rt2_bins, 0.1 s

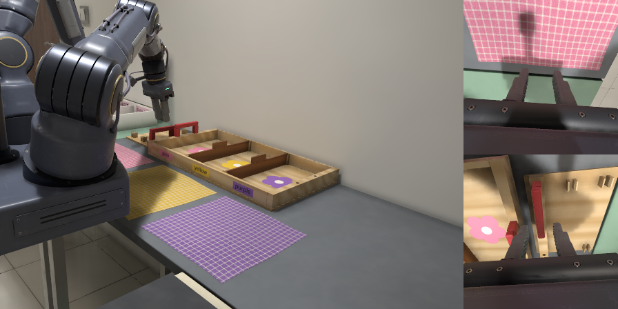R 538 245 884, 20 0 -98, 0 100 0, 36. L 301 356 854, 0 10 -100, -100 0 0, 36. Base. Camera -217 -819 1192, 68 66 -31, 71 -70 6

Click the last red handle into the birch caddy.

0 128 128 128 128 128 128 171 128 128 128 128 128 128 172 128 128 128
